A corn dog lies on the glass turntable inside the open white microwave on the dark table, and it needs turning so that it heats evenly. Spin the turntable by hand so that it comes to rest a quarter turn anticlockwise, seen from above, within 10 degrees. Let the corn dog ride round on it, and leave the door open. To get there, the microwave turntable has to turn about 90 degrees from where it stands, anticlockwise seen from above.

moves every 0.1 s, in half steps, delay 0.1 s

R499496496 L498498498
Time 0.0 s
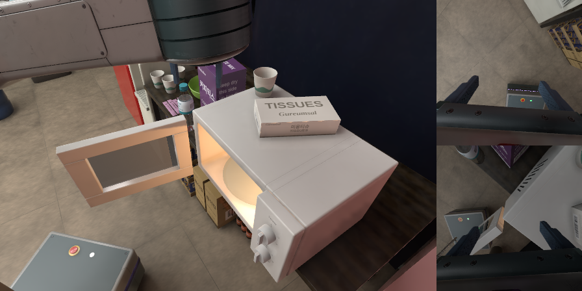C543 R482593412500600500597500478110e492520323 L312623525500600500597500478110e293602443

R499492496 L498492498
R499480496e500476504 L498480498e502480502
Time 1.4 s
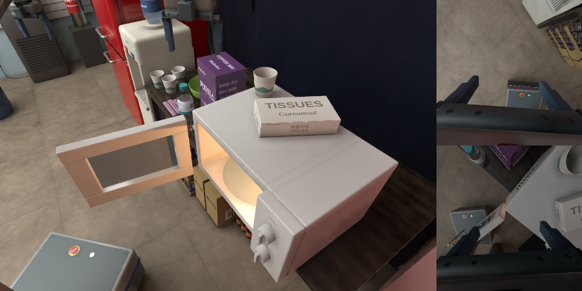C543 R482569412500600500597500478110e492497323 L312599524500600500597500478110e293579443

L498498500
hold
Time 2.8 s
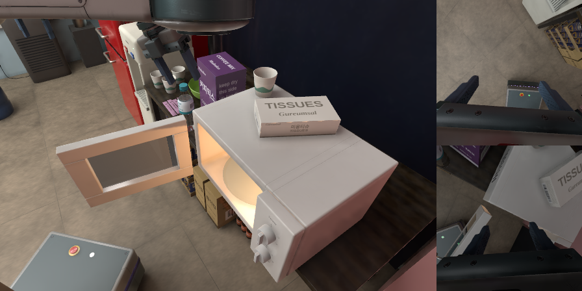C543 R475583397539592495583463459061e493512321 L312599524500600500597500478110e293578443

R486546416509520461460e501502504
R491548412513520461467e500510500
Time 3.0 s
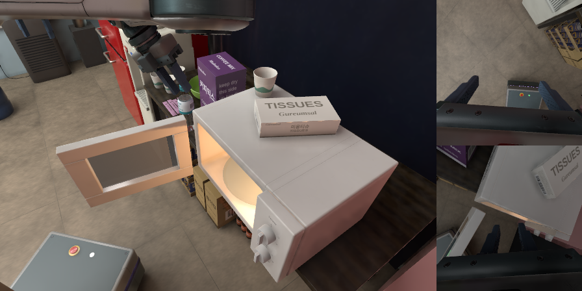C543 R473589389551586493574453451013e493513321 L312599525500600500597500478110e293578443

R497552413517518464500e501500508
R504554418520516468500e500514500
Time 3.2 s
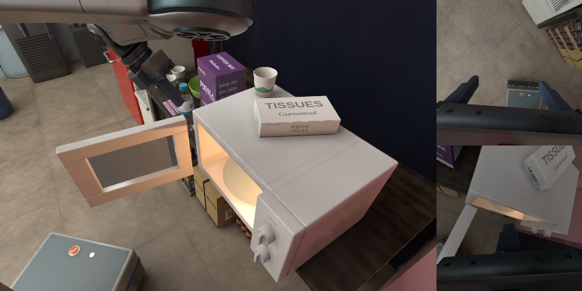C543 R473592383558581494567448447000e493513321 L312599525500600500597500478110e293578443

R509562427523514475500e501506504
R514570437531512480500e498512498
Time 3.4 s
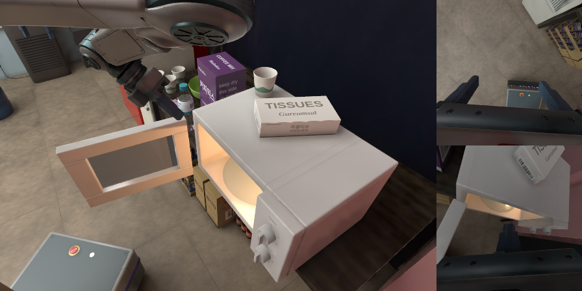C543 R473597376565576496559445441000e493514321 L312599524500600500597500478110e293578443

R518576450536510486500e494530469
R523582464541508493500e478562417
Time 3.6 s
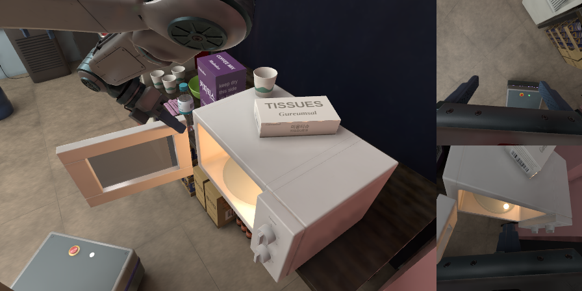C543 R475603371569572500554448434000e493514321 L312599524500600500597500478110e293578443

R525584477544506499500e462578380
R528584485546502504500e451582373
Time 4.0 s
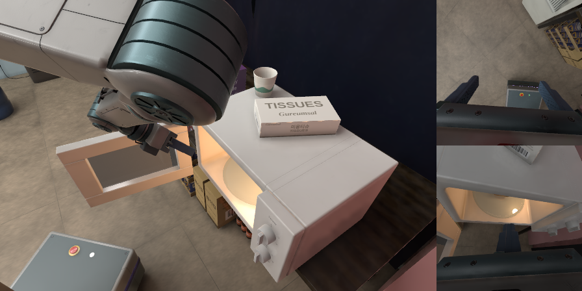C543 R480618368570569515551466421000e488526305 L312599524500600500597500478110e293578443

R531576512543498507500e436576401
R528572516541498507500e432576413
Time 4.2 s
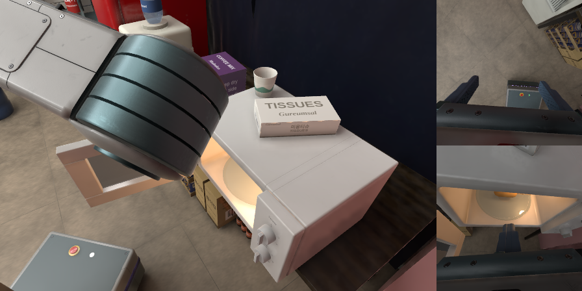C543 R483627368569568527552480417000e480535291 L312599524500600500597500478110e293578443

R527562513537498507500
R521552511532498506500
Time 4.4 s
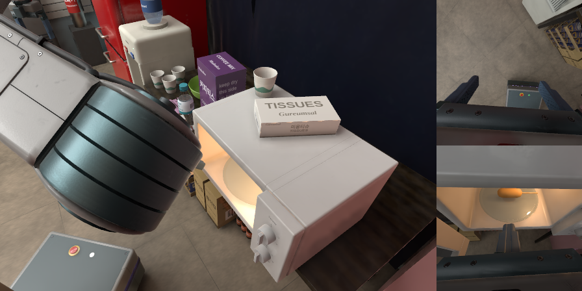C543 R485631369568566533552488416000e478538287 L312599525500600500597500478110e293578443

R515536508524498505500
R507520507
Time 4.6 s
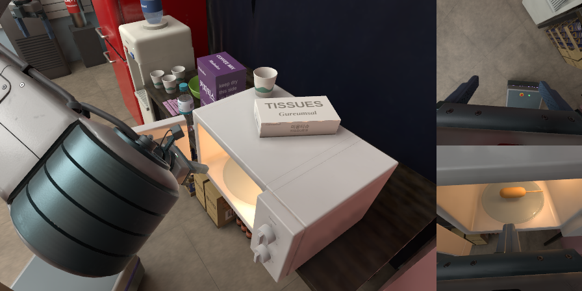C543 R487636370566564539553496415000e472543282 L312599524500600500597500478110e293578443

hold
hold
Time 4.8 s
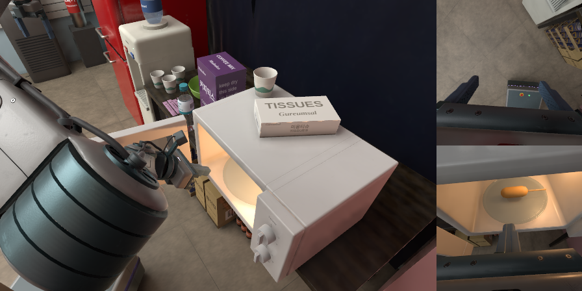C543 R488638370566563541553500415000e470546280 L312599524500600500597500478110e293578443

hold
hold
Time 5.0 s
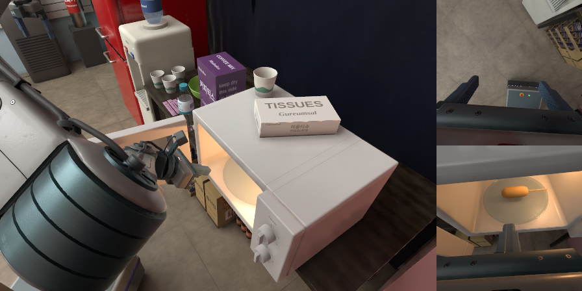C543 R488638371566563542553500415000e470546280 L312599525500600500597500478110e293578443

hold
hold
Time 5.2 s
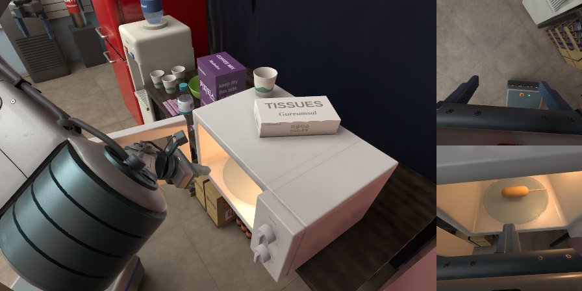C543 R488638371566563542553500415000e470546280 L312599525500600500597500478110e293578443

R498496498
R496494498
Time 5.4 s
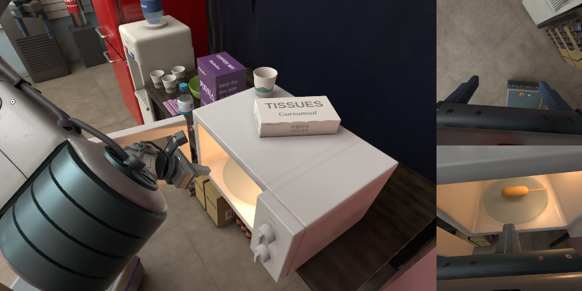C543 R488638371566563542553500415000e470546280 L312599524500600500597500478110e293578443

hold
hold
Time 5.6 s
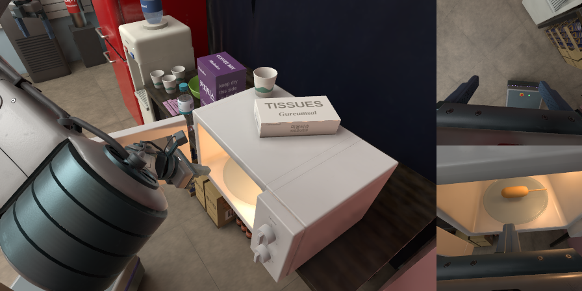C543 R488638371566563542553500415000e470546280 L312599525500600500597500478110e293578443

hold
R507518507498498500500
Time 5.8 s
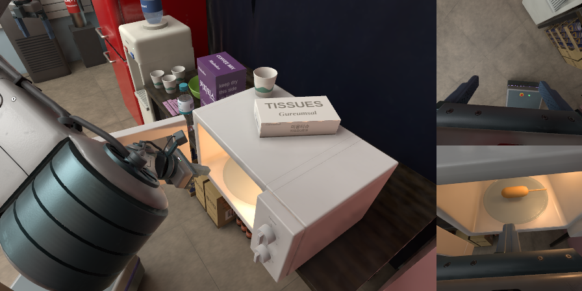C543 R487638371566563542553500415000e470546280 L312599524500600500597500478110e293578443

R518542516496494500500
R528566532494490501500
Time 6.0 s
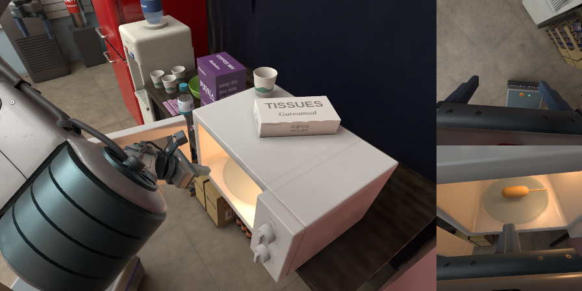C543 R489640372565564541554499416000e467550279 L312599525500600500597500478110e293578443

R533574546492484503500
R537572561493480505500
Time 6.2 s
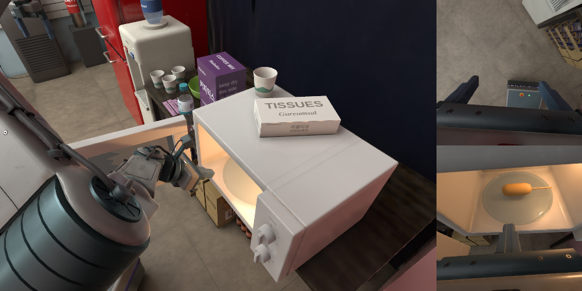C543 R492647375563565542557498418000e462558278 L312599524500600500597500478110e293578443

R542566572495478507500
R549552579497478506500
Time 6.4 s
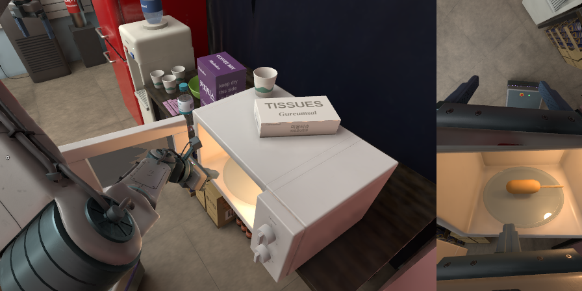C543 R494652379560566544561497421000e461562280 L312599524500600500597500478110e293578443

R553540579500478504500
R552528571502480502500
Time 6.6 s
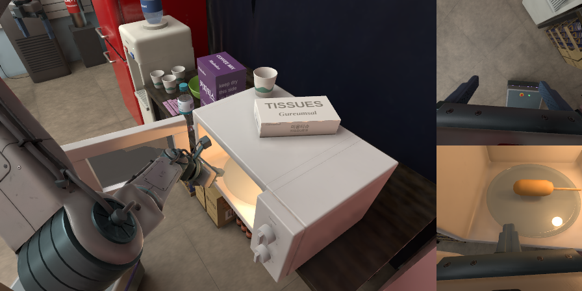C543 R499657386556568548566498425000e459569283 L312599525500600500597500478110e293578443

R545520556504484500500
R536516539504490499500
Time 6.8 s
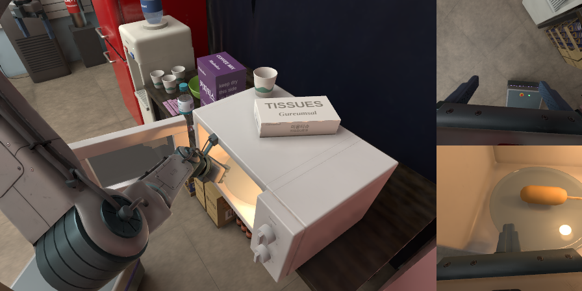C543 R503659392553568551570499429000e458573288 L312599525500600500597500478110e293578443

R525514525504494499500
R513514512
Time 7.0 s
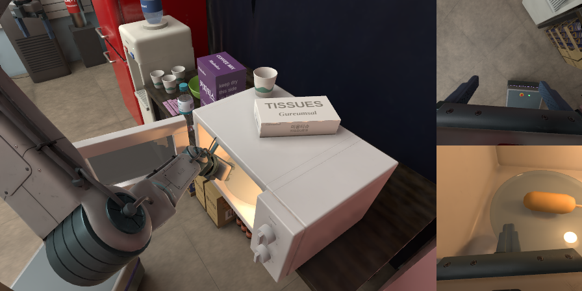C543 R506661396552567553573499431000e458576291 L312599525500600500597500478110e293578443

R505512505
hold
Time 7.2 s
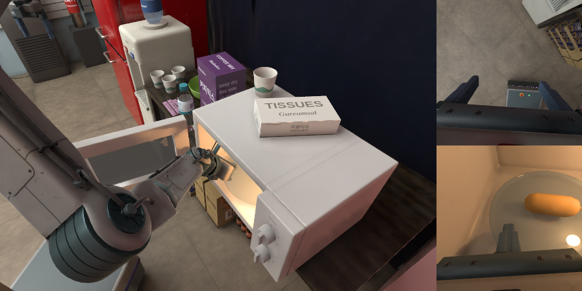C543 R508663397551567554573500432000e457578293 L312599525500600500597500478110e293578443

hold
hold
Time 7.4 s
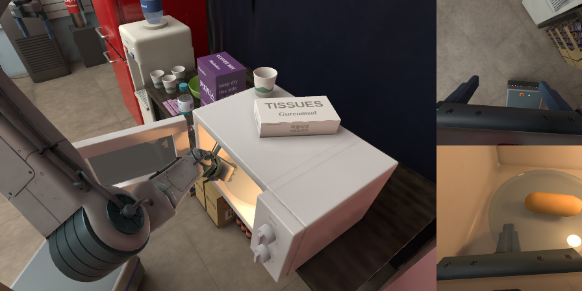C543 R508663397551567554573500432000e457579293 L312599524500600500597500478110e293578443

hold
R498498498
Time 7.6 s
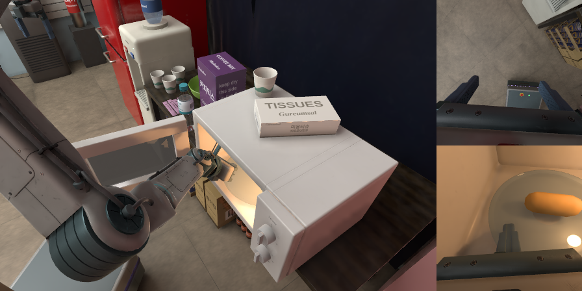C543 R508663397551567554573500432000e457579293 L312599524500600500597500478110e293578443

R498500498
R498502498
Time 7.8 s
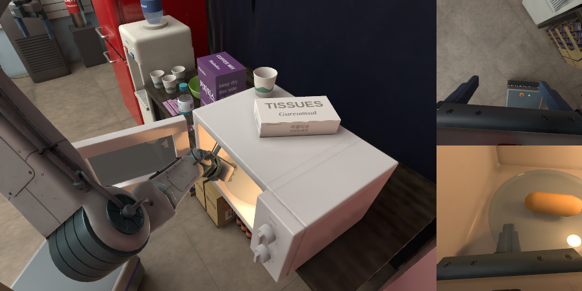C543 R508663397551566554573500432000e457579293 L312599524500600500597500478110e293578443

hold
R497502494
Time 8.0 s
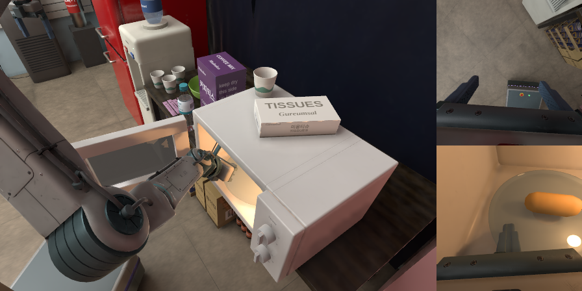C543 R508663397551566555573500432000e457579293 L312599524500600500597500478110e293578443

R496504485500504500500
R495504471500510502500
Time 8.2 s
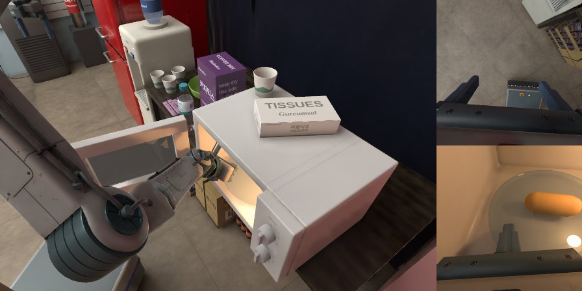C543 R508663397551566555573500432000e456579293 L312599524500600500597500478110e293578443

R495504457498516502500
R497504443498522502500
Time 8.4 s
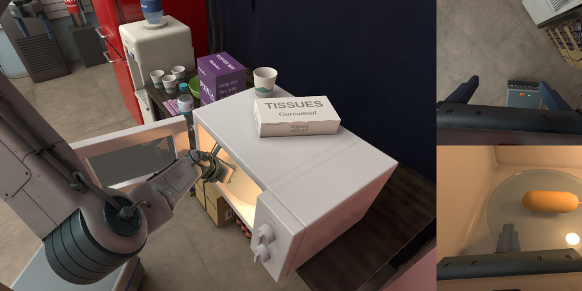C543 R507663395553566553571500430000e456579292 L312599525500600500597500478110e293578443

R504504436498524500500
R511504429500526500500
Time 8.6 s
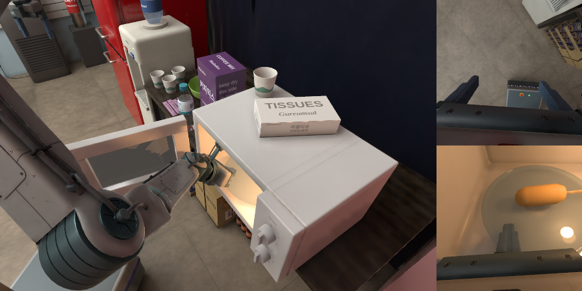C543 R507663389557566549565500424000e456577289 L311599524500600500597500478110e293578443

R519504430500528500500
R527504431500528502500
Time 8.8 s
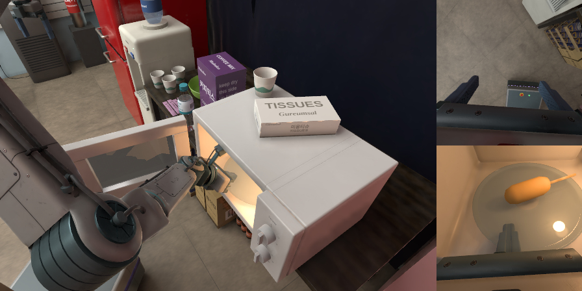C543 R508663385560566546561500421000e456576288 L312599524500600500597500478110e293578443

R534504434498528502500
R542504439498528502500
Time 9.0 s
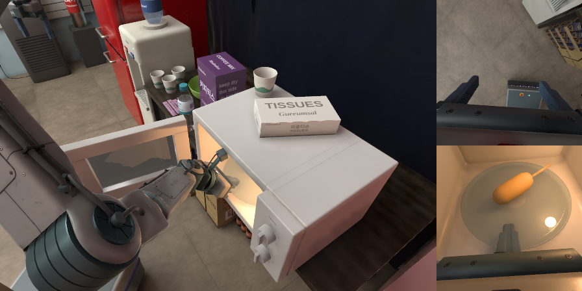C543 R510663379563566541555500416000e457574287 L311599524500600500597500478110e293578443

R547504443498528500500
R553504450500528500500
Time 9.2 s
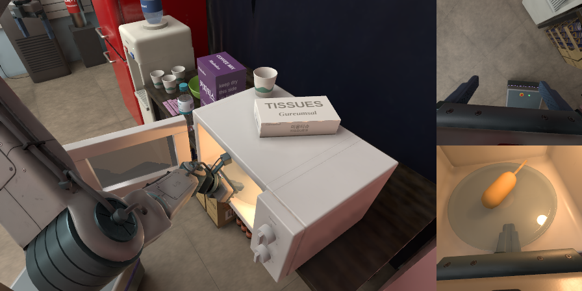C543 R513663375566566536548500412000e458572286 L312599524500600500597500478110e293578443

R554504458500526500500
R551504466500524502500
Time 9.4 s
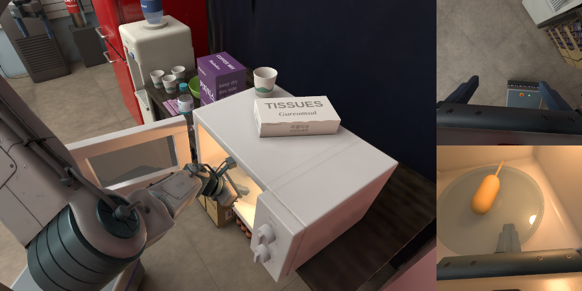C543 R518663371569566531541500409000e459571286 L311599524500600500597500478110e293578443

R545504475500520502500
R538504483500516502500
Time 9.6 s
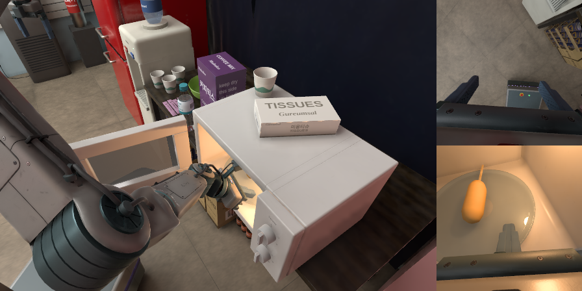C543 R522663368570566526535500406000e460570287 L311599524500600500597500478110e293578443

R530504488500512500500
R519504490500508500500
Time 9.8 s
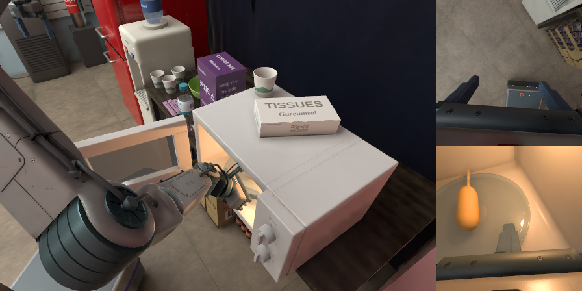C543 R525663367571566523531500405000e462570288 L311599525500600500597500478110e293578443

hold
hold
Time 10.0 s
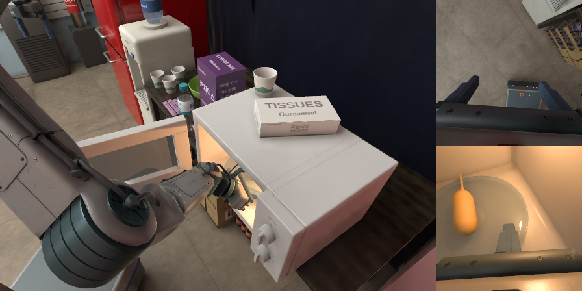C543 R527663367572566522529500404000e462570289 L312599525500600500597500478110e293578443

hold
R494490497
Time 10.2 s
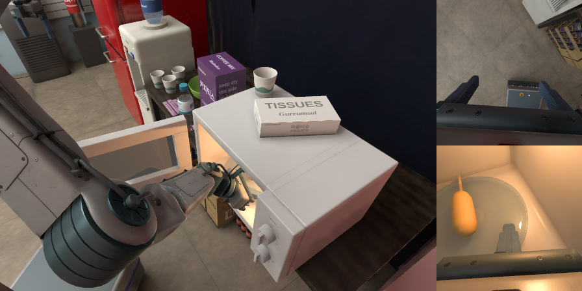C543 R527663367572566522529500404000e462570289 L312599525500600500597500478110e293578443

R484482498498498502500
R462470499498494502500
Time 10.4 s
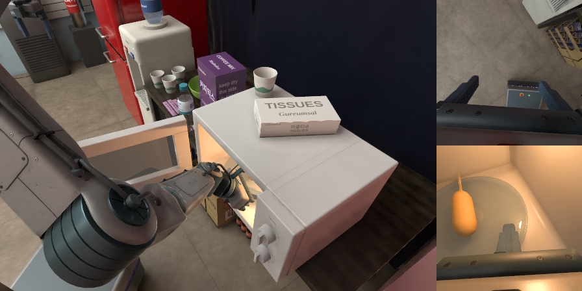C543 R526663366572566521528500404000e462570289 L312599525500600500597500478110e293578443

R435462502498488500540
R405460500498482498540
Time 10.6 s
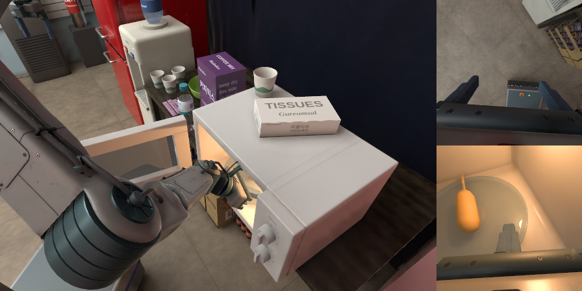C543 R522660367571567523531499405000e464565287 L312599525500600500597500478110e293578443

R385460502498478498540
R375460501500478498540
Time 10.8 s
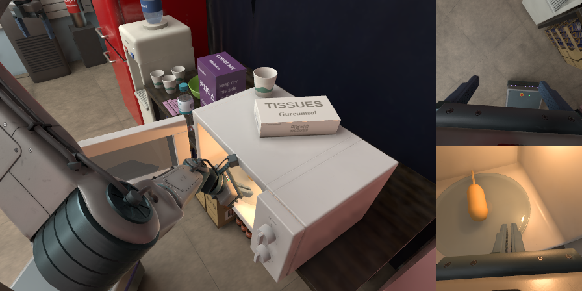C543 R515658367570566526535499406017e464564285 L312599525500600500597500478110e293578443

R375458501500478498540
R381458499502480498540
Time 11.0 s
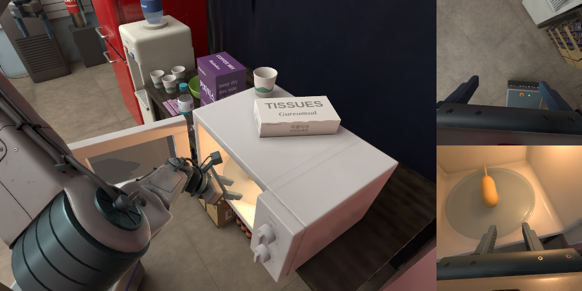C543 R502654367568566531543498410067e462560279 L312599524500600500597500478110e293578443

R393458499504482497540
R412462497504486497524
